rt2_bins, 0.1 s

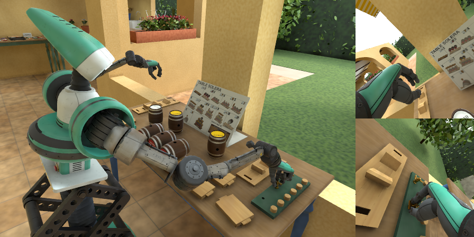R 659 -516 38, -3 -13 -99, 98 -20 0, 4, tips 15 33 125, 24 51 126, 6 55 125, -10 40 61, -21 40 56. L 606 323 316, 41 13 -90, -90 -5 -42, 16, tips 15 -31 124, 24 -62 126, 6 -62 125, -10 -40 66, -21 -39 60. Base. Camera -153 -844 712, 56 70 -44, 79 -62 2

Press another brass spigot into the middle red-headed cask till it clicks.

0 128 128 128 128 128 128 255 128 128 128 128 128 128 128 128 128 128 128 127 128 128 127 128 128 128 128 128 128 213 128 128 128 128 128 128 128 128 128 128 128 128 128 128 128 128 128 128
